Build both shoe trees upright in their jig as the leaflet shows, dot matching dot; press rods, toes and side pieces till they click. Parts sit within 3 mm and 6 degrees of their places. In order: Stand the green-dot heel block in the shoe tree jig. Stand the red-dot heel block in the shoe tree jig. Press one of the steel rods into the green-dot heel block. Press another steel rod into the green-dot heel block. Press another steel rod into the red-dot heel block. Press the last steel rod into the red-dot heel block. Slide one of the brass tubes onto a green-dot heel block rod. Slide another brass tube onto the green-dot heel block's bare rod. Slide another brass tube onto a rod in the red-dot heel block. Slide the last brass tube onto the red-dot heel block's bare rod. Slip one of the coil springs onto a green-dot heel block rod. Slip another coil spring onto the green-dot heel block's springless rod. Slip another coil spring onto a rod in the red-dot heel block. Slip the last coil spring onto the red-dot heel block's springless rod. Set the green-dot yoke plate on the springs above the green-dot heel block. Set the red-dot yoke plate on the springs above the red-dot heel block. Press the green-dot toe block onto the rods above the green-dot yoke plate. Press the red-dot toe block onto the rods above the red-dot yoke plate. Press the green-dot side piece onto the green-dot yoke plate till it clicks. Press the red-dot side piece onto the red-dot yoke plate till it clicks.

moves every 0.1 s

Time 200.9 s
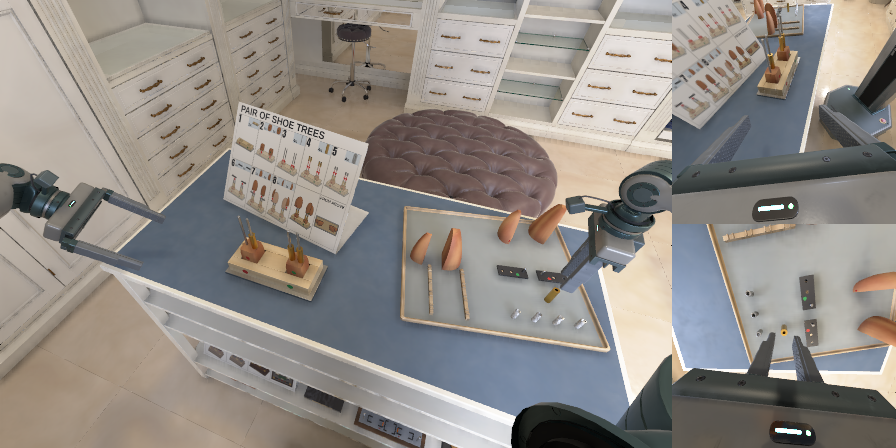C546 R627647350500600500547500588033e659549277 L396637372579562501502500400128e368574293 E481546

hold
hold
hold
R499500499
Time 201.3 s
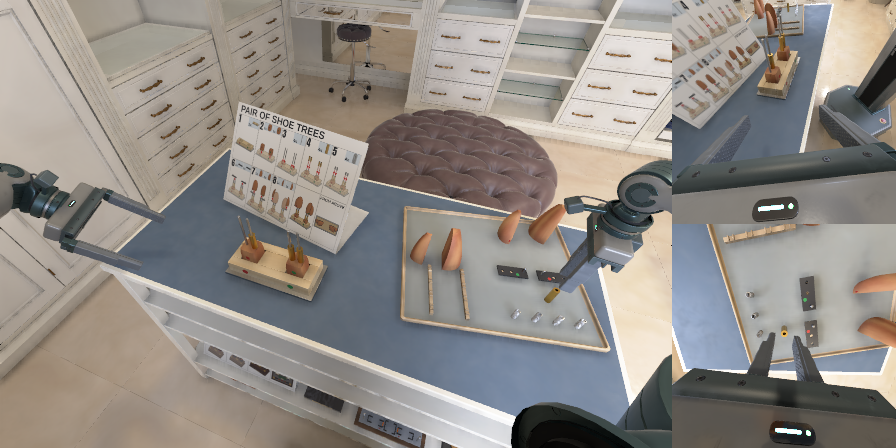C546 R626647350500600500547500588033e659549277 L396637372579562501502500400128e368574292 E481546

R498506499
R498515499
R498524499
R498530499
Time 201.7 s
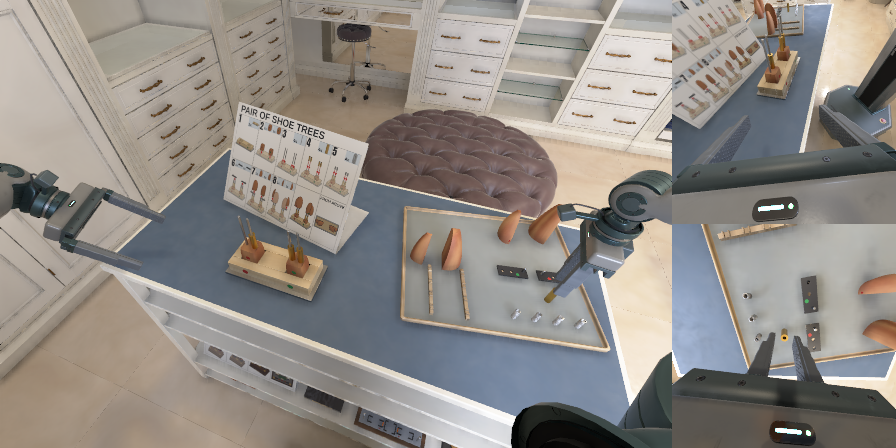C546 R626654351500600500547500588033e659549280 L396637373579562501502500400128e368574293 E481546

R499527499
R499521499
R500511498
hold
